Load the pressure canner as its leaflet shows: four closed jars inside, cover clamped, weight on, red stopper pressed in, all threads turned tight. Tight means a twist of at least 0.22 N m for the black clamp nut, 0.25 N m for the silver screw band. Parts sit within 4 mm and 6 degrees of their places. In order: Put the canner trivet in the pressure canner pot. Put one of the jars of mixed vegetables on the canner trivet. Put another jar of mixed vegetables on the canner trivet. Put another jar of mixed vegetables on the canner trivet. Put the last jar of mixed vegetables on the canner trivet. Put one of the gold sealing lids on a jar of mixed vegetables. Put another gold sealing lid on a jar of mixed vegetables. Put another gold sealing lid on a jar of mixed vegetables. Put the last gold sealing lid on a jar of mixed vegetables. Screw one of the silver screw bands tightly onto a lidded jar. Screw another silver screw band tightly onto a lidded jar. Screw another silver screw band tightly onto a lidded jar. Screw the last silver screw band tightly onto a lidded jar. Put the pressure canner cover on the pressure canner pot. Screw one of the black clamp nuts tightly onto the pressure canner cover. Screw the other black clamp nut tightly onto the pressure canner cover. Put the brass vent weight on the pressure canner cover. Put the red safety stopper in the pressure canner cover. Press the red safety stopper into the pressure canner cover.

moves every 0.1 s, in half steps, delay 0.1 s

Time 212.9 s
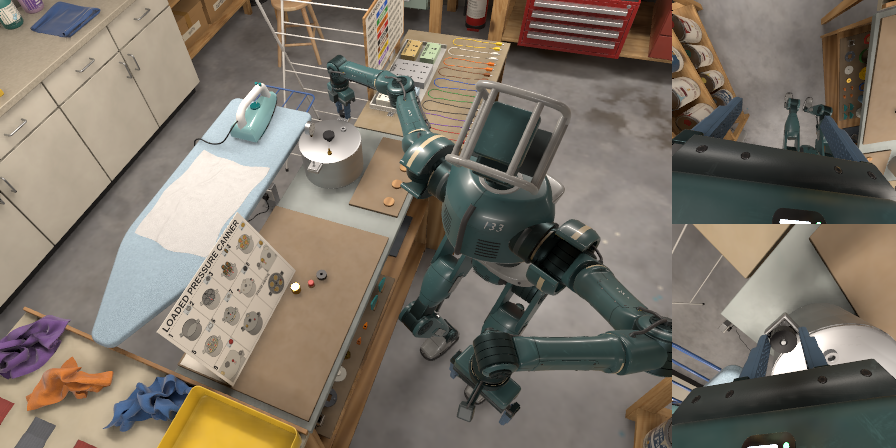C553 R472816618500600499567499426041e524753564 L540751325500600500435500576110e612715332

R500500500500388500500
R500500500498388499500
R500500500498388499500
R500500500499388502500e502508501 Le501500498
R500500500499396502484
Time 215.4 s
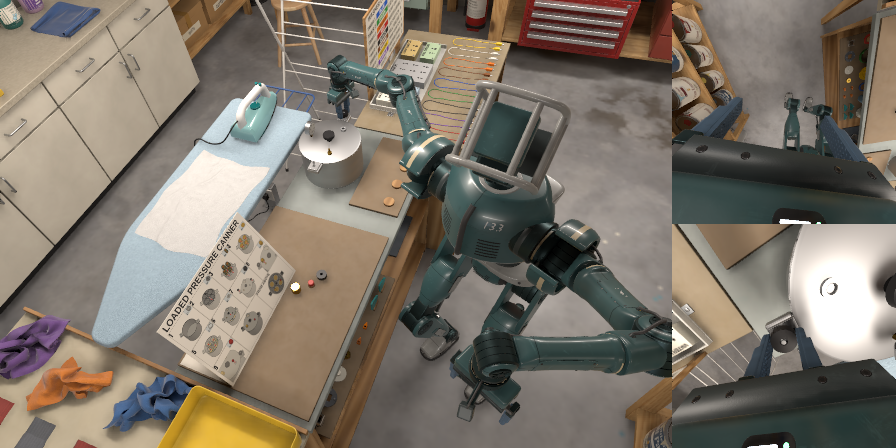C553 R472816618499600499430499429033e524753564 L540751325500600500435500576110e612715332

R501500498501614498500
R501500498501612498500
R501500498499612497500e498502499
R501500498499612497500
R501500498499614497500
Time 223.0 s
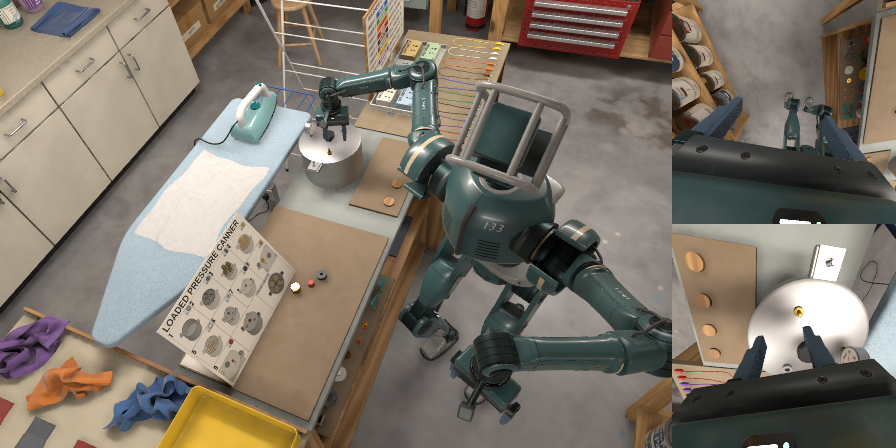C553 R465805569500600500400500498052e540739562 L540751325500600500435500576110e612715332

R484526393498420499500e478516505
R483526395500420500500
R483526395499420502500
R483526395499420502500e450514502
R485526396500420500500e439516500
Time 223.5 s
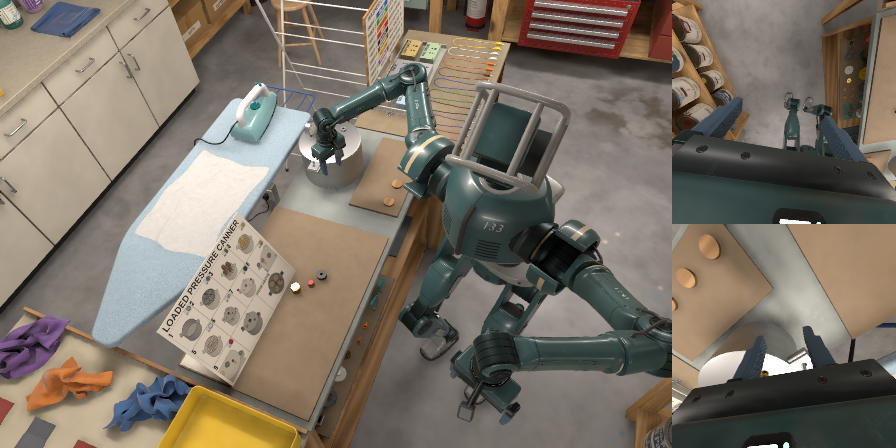C553 R461812540500600500429499429052e533743563 L540751325500600500435500576110e612715332

R483526395498420499500e429512496
R485526396497422501500e424514490
R485524396499422502500e418514484
R483524395499420502500e410516477
R483526395500420500500
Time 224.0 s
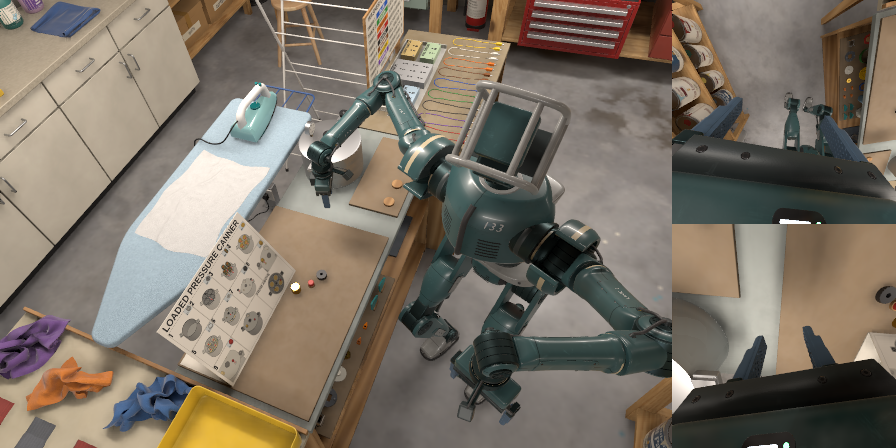C553 R456819511500600499498499400052e513746562 L540751325500600500435500576110e612715332

R485524396500420500500
R485524396499420502500
R482526397497420501500
R482526397500420500500
R483526395500420500500
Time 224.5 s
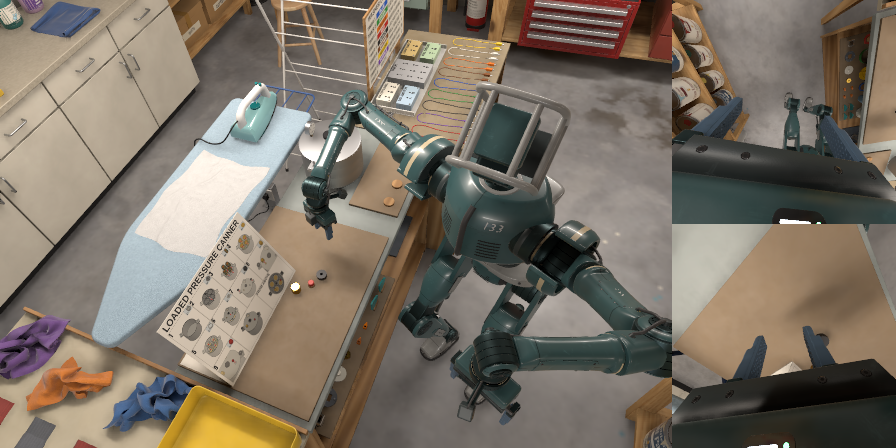C553 R452826482500600499568499427052e487752550 L540751325500600500435500576110e612716332

R484528398499422502500e422526425
R487538412499432502500
R488548432499446502500
R494550461500470500500
R498540487500490500500
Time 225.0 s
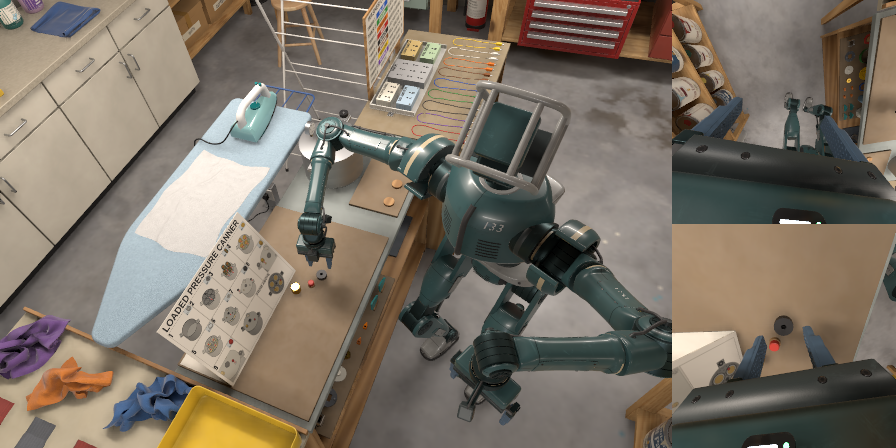C553 R449837459500600499598500480052e468760531 L540751325500600500435500576110e612715332

R498522499
hold
hold
hold
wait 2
R499520502
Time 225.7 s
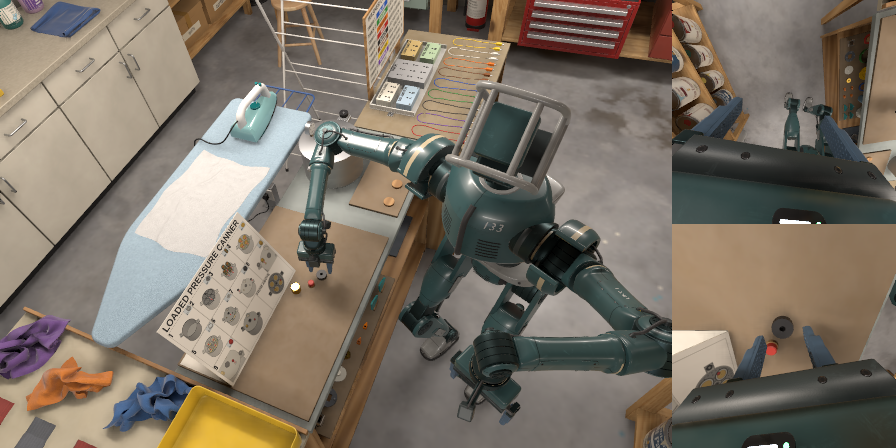C553 R448841458500600499598500481052e466762528 L540751325500600500435500576110e612715332

R499540502
R499544502
R499536502
R500520500
R500506500
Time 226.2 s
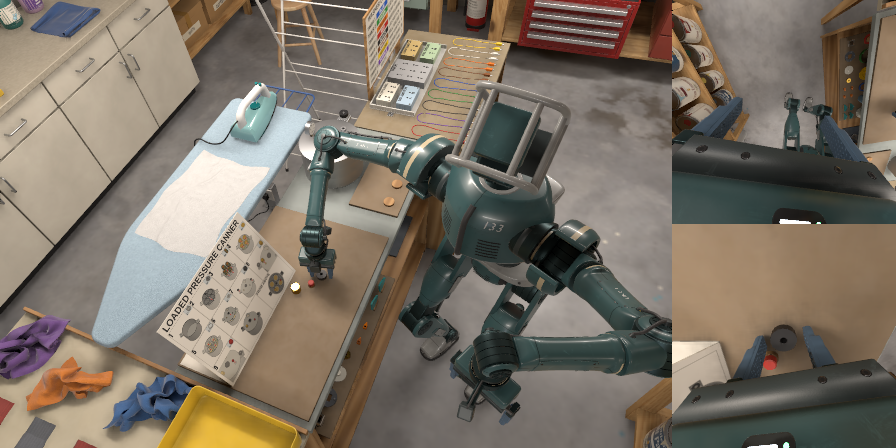C553 R448850459500600500598500481052e466765526 L540751325500600500435500576110e612715332

hold
R500500500498500499473
hold
R500500500500500500500
hold
hold
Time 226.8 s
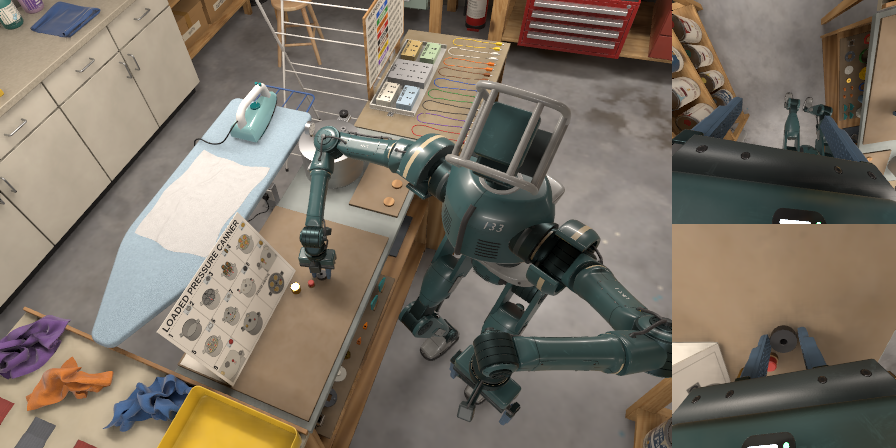C553 R448850458500600499598499481034e466765526 L540751325500600500435500576110e612715332

hold
hold
hold
R499472502500488500500
R499446509500474500500
R498434537500462500500
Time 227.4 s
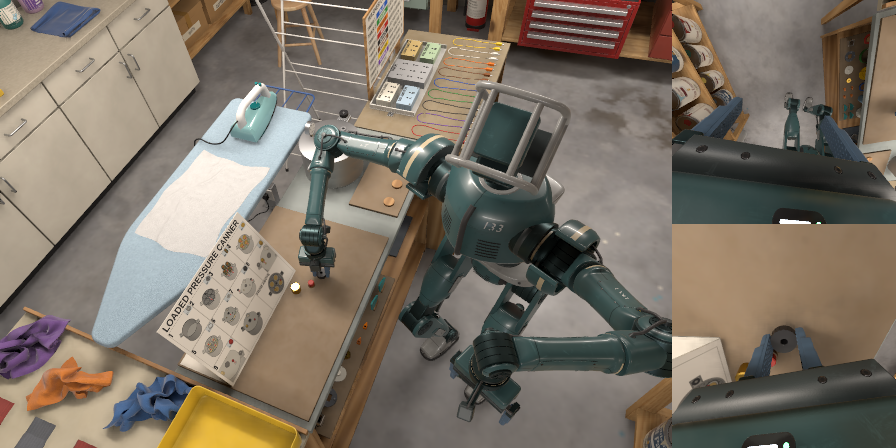C553 R448846459500600499599500488033e466764527 L540751325500600500435500576110e612715332

R499438570500454500500
R496444589500452500500
R496454597500454500500
R497456599500454500500
R496458601502452501500
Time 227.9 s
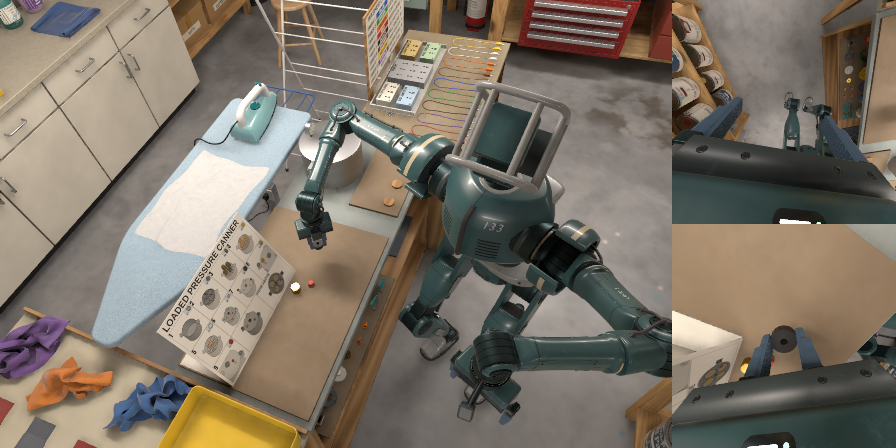C553 R447831480500600498596500529033e478755543 L540751325500600500435500576110e612715332

R496458601503452499500e575480554
R497458599501452498500e572488543
R497460599500454500500
R496460601502454501500
R496458601503452499500
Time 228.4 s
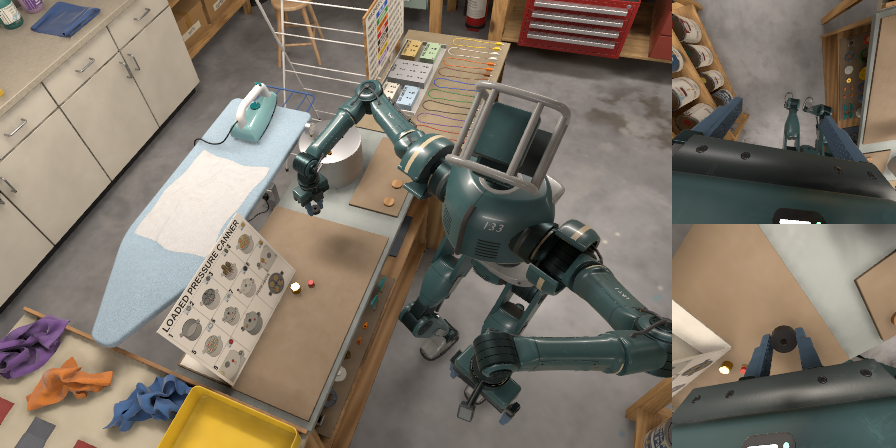C553 R446819508500600498574501567033e499750557 L540751325500600500435500576110e612715332

R494456600501452498500
R496458601500452500500e550498515
R496458601502452501500e545500511
R496458601502452501500e534496507
R495460598503454499500e527498505
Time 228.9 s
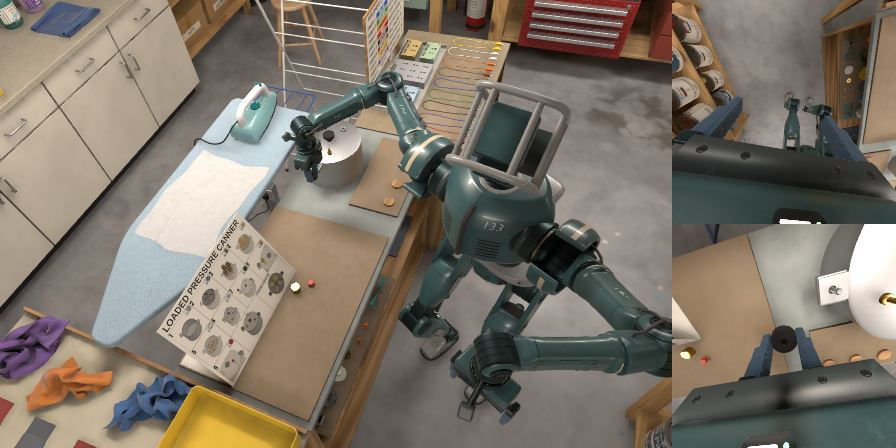C553 R445807535500600499538501593033e514747562 L540751325500600500435500576110e612715332

R495478591501458498500
R498500579500462500500
R498520548502476501500
R499530516
R497522501
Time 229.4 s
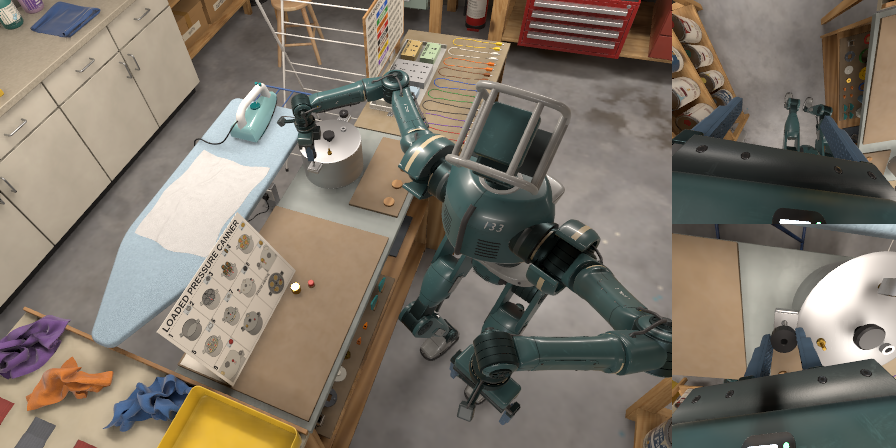C553 R444806555500600499508501600033e519747563 L540751325500600500435500576110e612715332

R498508499
hold
hold
hold
R500514500
R502528501
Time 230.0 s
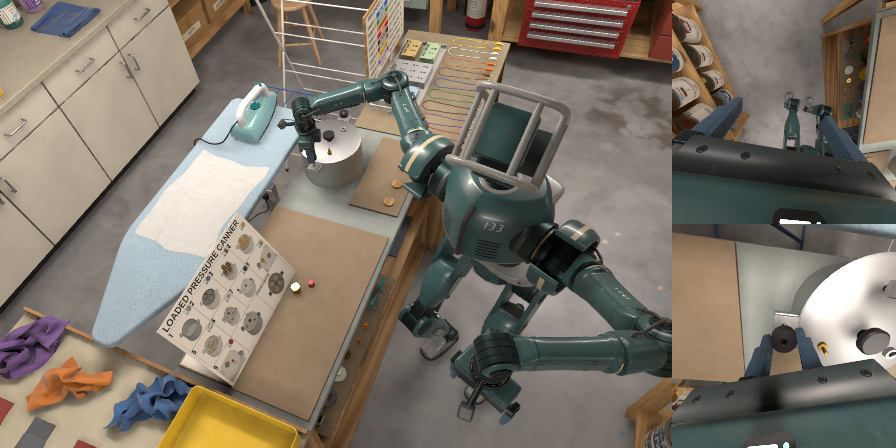C553 R444808555500600500508500600033e519747563 L540751325500600500435500576110e612715332

R502532501
R500528500
R498524499e497514501
R498516499e497512501
Re500502500
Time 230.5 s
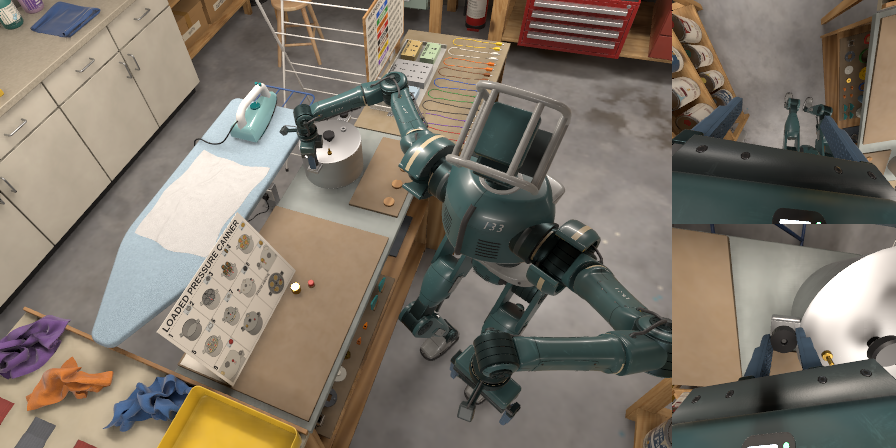C553 R444815555500600500508500600033e518749563 L540751325500600500436500576110e612715332

hold
hold
hold
R498508499498546499500
R500506500500592500500
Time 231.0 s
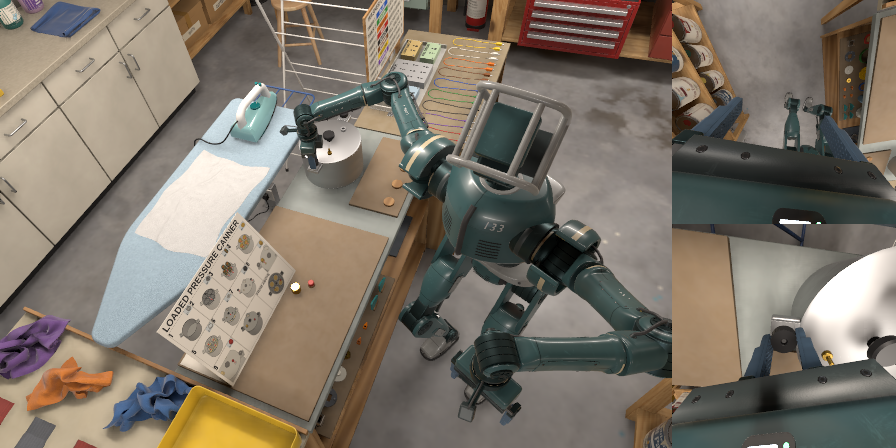C553 R444815555500600500512500599032e518749563 L540751324500600500435500576110e612716332

R500506500499610502500e504496500
R500506500499612502500
R500506500500612500500e500500500
R500506500500612500500
R500506500500612500500e500498500
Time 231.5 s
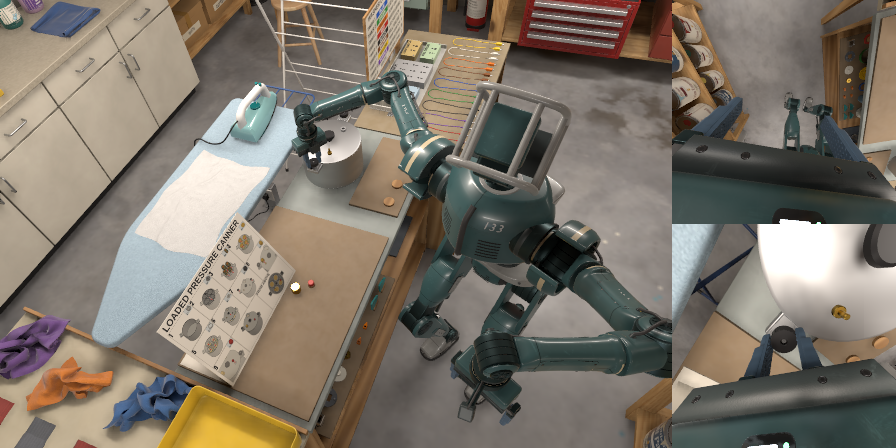C553 R444815555500600499591500542032e518747563 L540751324500600500435500576110e612716332

R502506501502612501500
R502506501502612501500e504496500
R502506501500614500500
R502506501500612500500e500498500
R502504501502612501500
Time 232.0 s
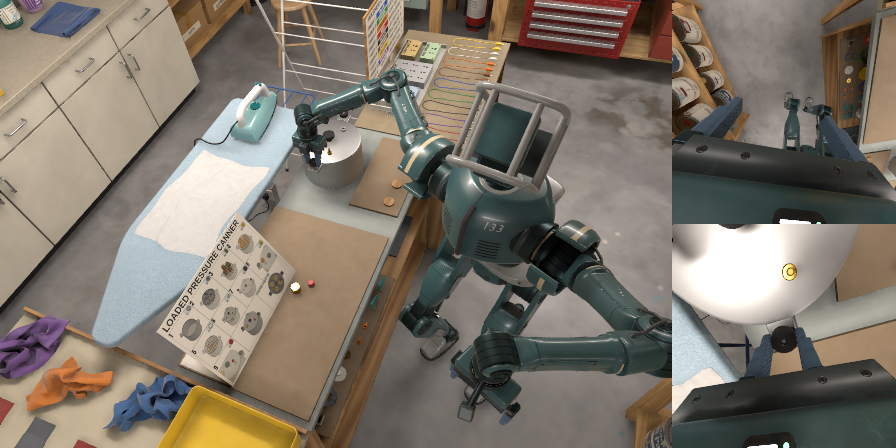C553 R444815555500600499582500443032e518746563 L540751324500600500435500576110e612716332

R502504501502612501500e503492499
R502502501500614500500
R502502501501612498500e498494499
R503502499503612499500
R503500499501612498500e498494499
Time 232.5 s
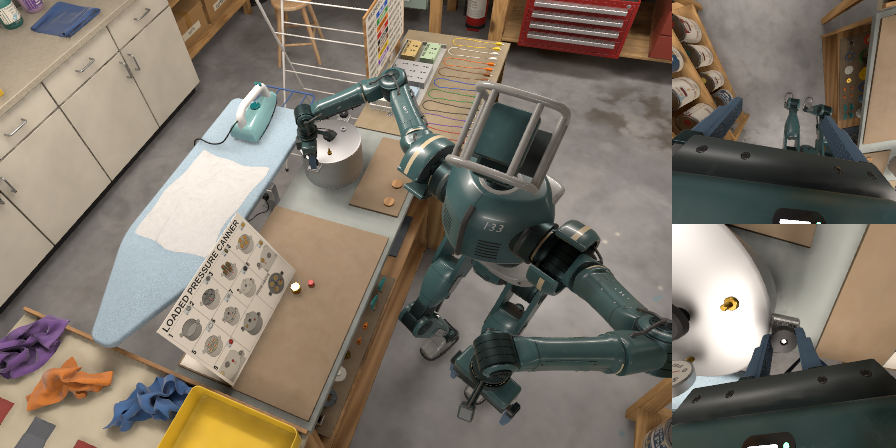C553 R444815555500600499492499400032e518744562 L540751325500600500435500576110e612716332

R503500499501612498500
R503500499501612498500e498494499
R503500499501610498500
R503500499501610498500e498494499
R503500499501612498500
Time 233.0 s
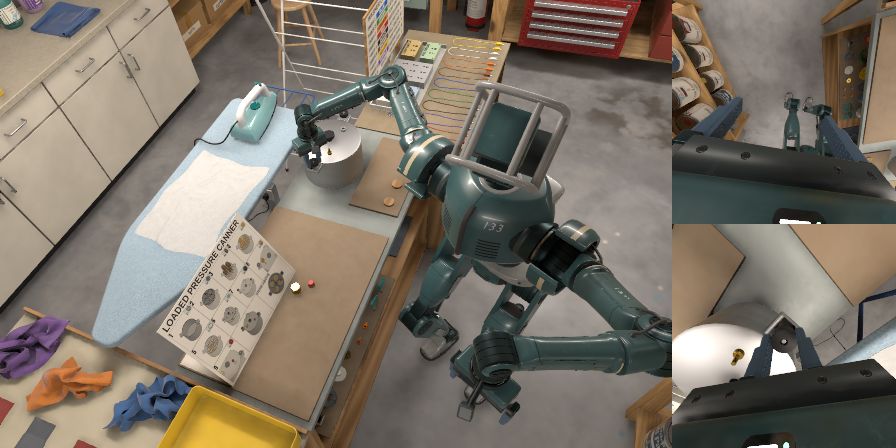C553 R444815555499600500410499457032e518742562 L540751325500600500436500576110e612715332

R503500499501612498500
R503500499501612498500e497492498
R503500499501612498500
R503500499500610500500
R501500498500610500500e497492498
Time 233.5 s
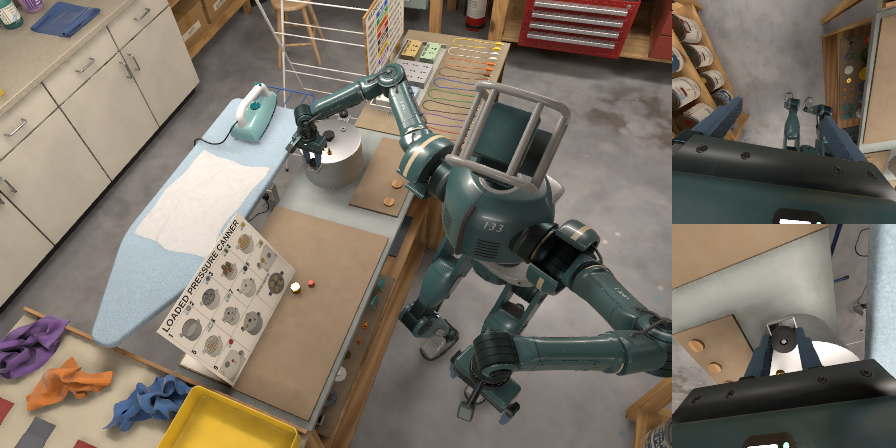C553 R444816555500600500418500557032e517740562 L540751325500600500435500576110e612715332

R501500498501604498500
R501500498498566499500
R503500499500524500500
hold
hold
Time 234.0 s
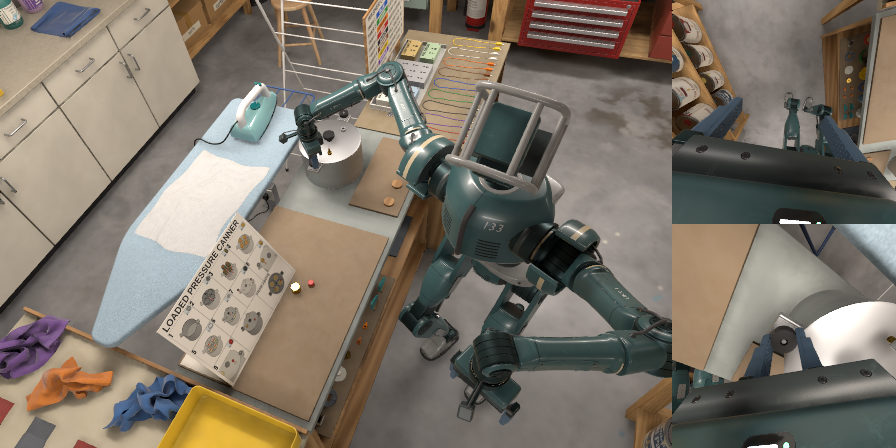C553 R444816555500600500464500593032e516738561 L540751325500600500435500576110e612715332

R501500498498500499510
R501500498498498499509
R500498500500498500500
hold
R500500500500492500500
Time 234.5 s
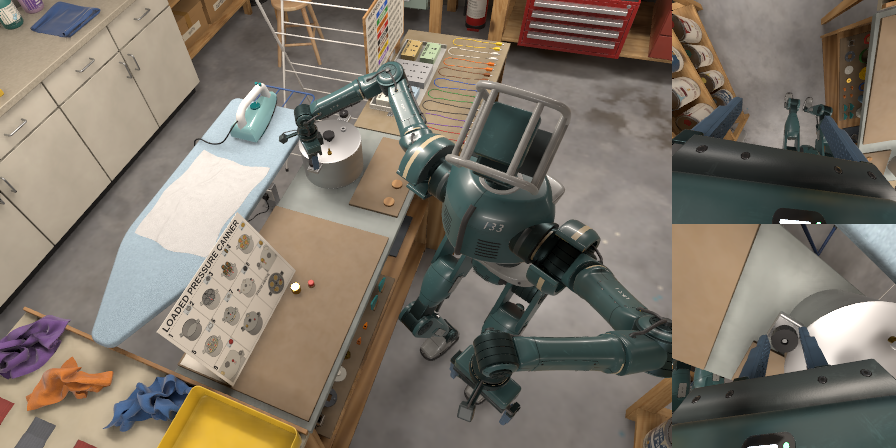C553 R444815555500600499464501593041e516738561 L540751325500600500435500576110e612715332

R500500500500454500500e503508502
R499500502500412500500
R499500502500392500500e505512503
R500500500500388500500
R500500500500388500500e503510502
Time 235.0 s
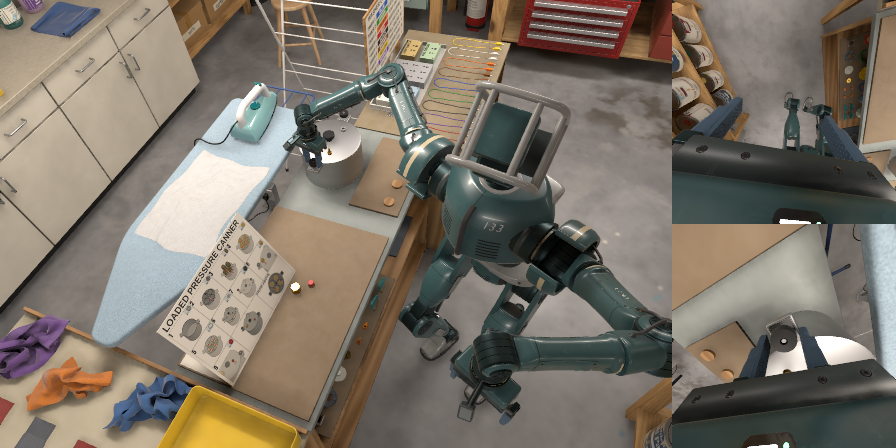C553 R444815555500600499415500552041e517740562 L540751325500600500435500576110e612716332

R500500500500390500500
R500500500500390500500e503508502
R500500500500388500500
R500500500500388500500e503510502
R500500500500388500500
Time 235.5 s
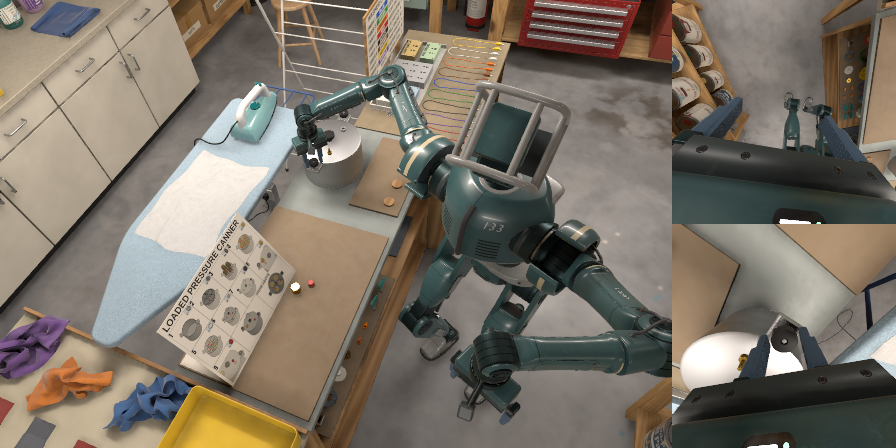C553 R444815555500600500412500452041e517742562 L540751325500600500436500576110e612715332

R500500500500388500500e503510502
R500500500500388500500
R500502500500388500500
R500502500500388500500e503512502
R500500500500388500500
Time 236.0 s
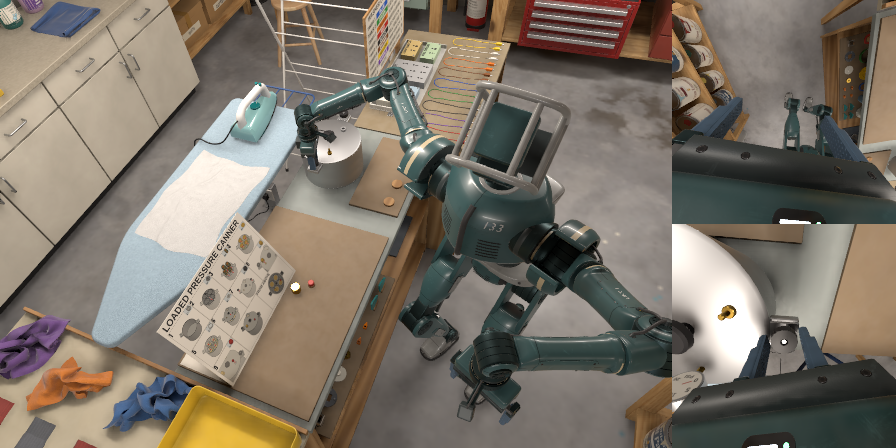C553 R444816555500600500498500400041e518744562 L540751325500600500435500576110e612715332

R500500500500388500500
R500500500500388500500e502506501
R500500500498388499500
R500500500498390499500e502508501
R500500500500388500500
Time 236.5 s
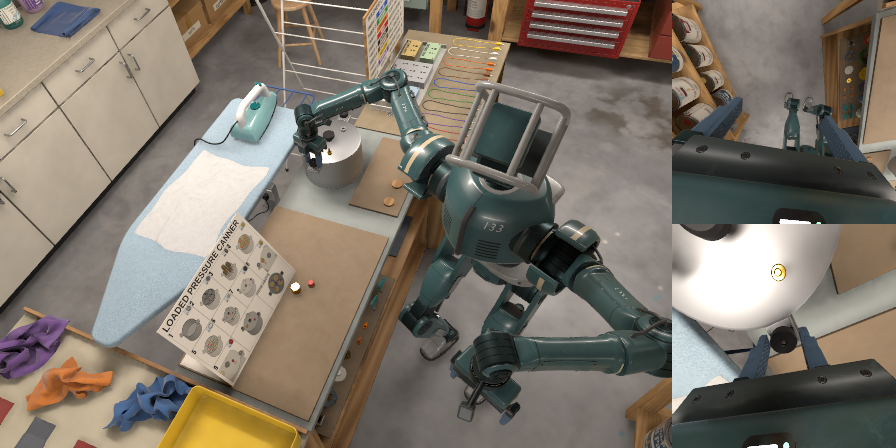C553 R444816555500600499586500449041e518746563 L540751325500600500435500576110e612716332

R500500500500388500500e502508501
R500500500500388500500
R500500500500388500500
R500500500500388500500e502508501
R500500500500388500500
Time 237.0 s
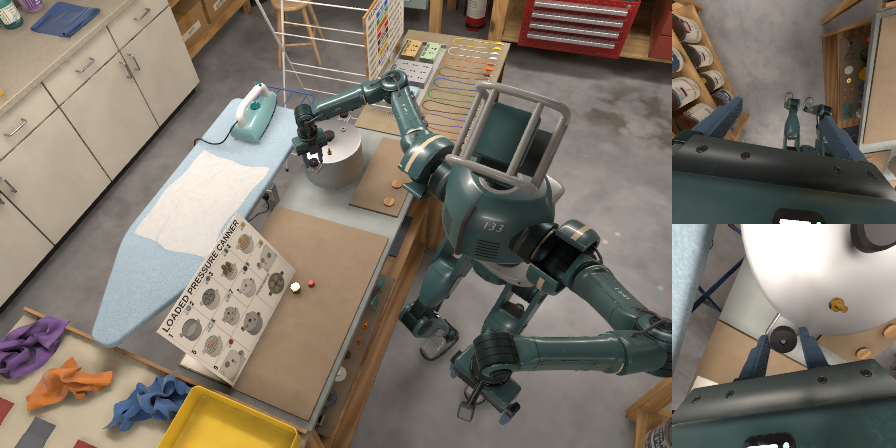C553 R444816555500600499587501549041e519747563 L540751325500600500436500576110e612715332

R500500500500390500500
R500500500500388500500e500504500
R500500500500396500484
R500500500500436500500
R500500500501476498500
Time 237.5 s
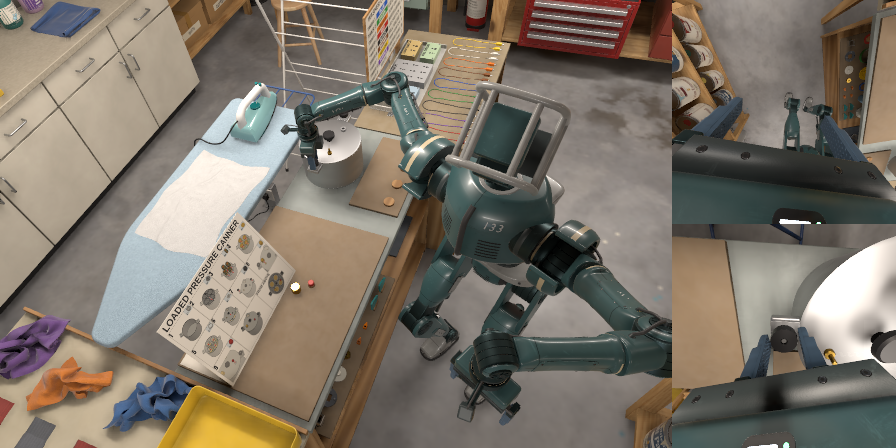C553 R444816555500600499508501600035e519749563 L540751325500600500435500576110e612716332

R500500500
R500500500500508500500
R500500500500548500500e502506501
R500500500500590500500
R500500500500608500500
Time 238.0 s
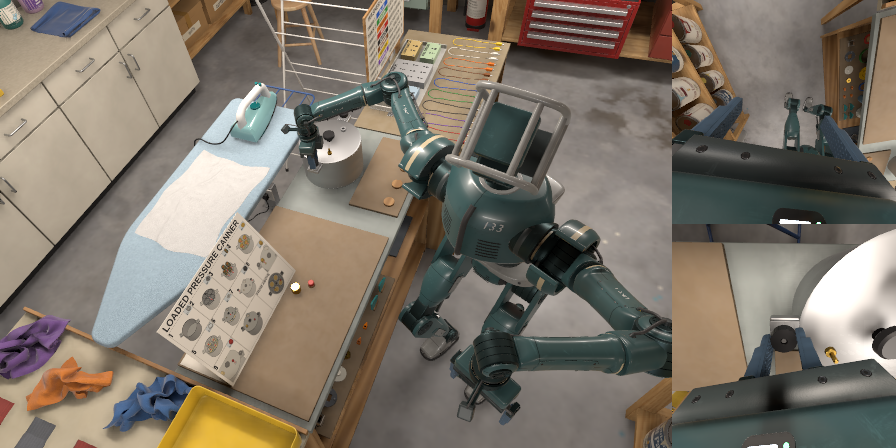C553 R444816555500600499527501596032e519749563 L540751325500600500436500576110e612715332

R500500500500612500500e498494499
R500500500500612500500
R500500500500612500500e500500500
R500500500502612501500
R502500501502612501500e500496500
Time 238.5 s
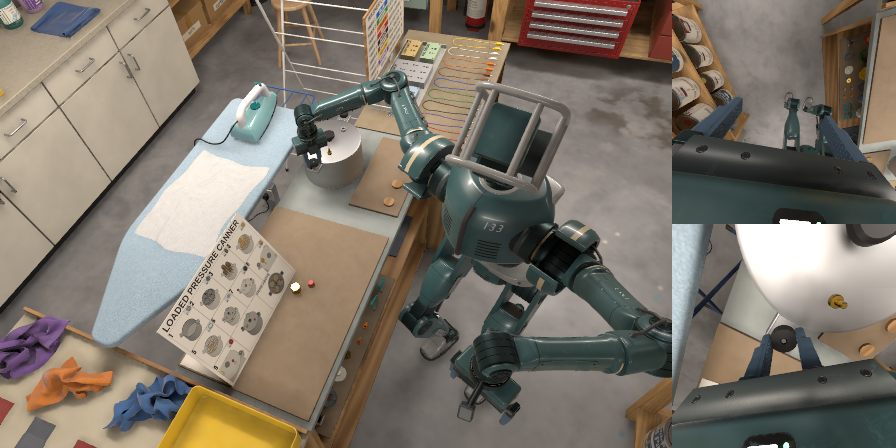C553 R444816555500600499597500525032e518747563 L540751325500600500436500576110e612716332

R502500501500612500500
R502500501500614500500e498494499
R502500501501614498500
R502500501500612500500e500498500
R502500501500612500500
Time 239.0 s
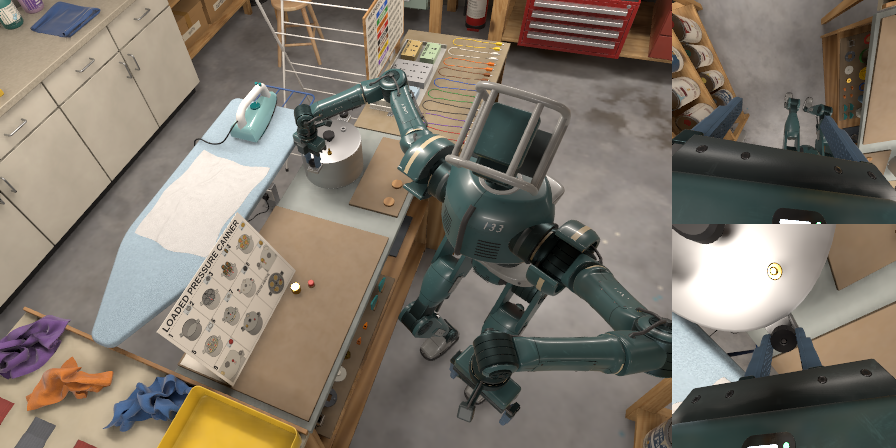C553 R444816555500600499569500428032e518746563 L540751325500600500435500576110e612716332

R502500501501612498500e498496499
R502500501501612498500
R503500499501612498500
R503500499501614498500e498494499
R503500499500614500500
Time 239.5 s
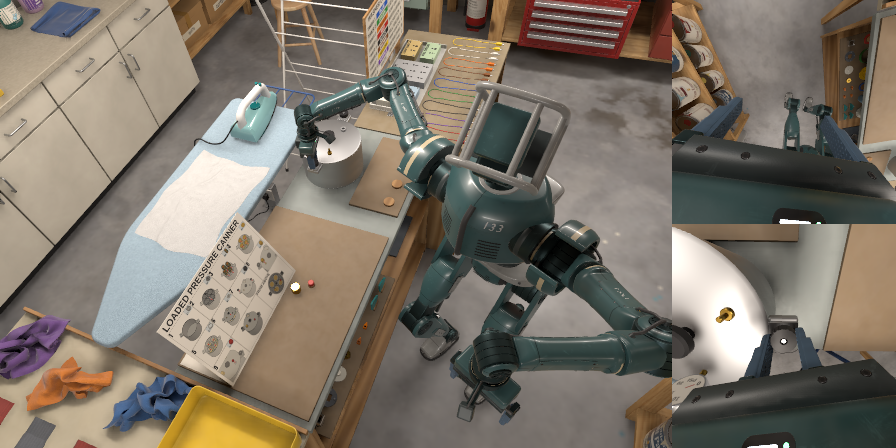C553 R444816555499600500472499404032e518744562 L540751325500600500435500576110e612716332

R503500499501612498500
R503500499501612498500e498494499
R503500499500612500500
R503500499500612500500
R503500499501612498500e498496499
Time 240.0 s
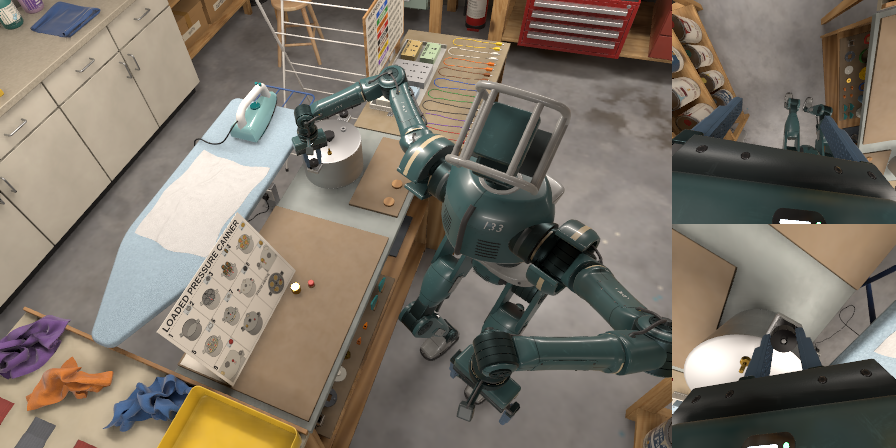C553 R444816555500600500403500478032e517742562 L540751325500600500436500576110e612715332

R501500498501612498500
R501500498500612500500
R501500498500612500500e497490498
R501500498500612500500
R501500498500604500500
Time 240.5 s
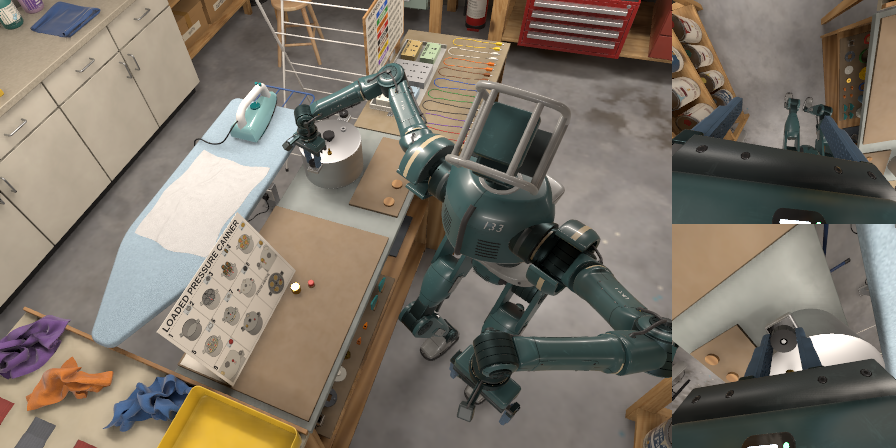C553 R444816555500600500432500573032e517740562 L540751325500600500436500576110e612715332

R500500500500566500500e498496499
R500500500500524500510
R500500500500504500509
hold
hold
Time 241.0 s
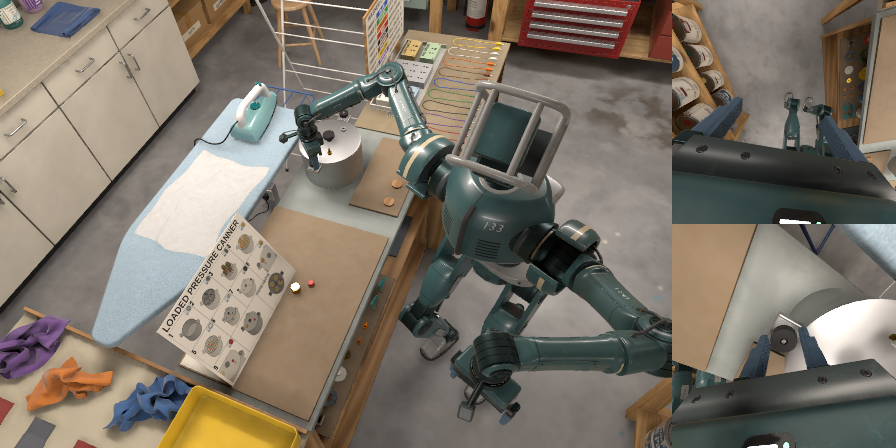C553 R444816555500600500466500594041e516739561 L540751325500600500435500576110e612715332

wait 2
R500500500500452500500
R500498500500406500500e503508502
R500498500500390500500
R500500500498390499500e501514503
R500502500499388497500
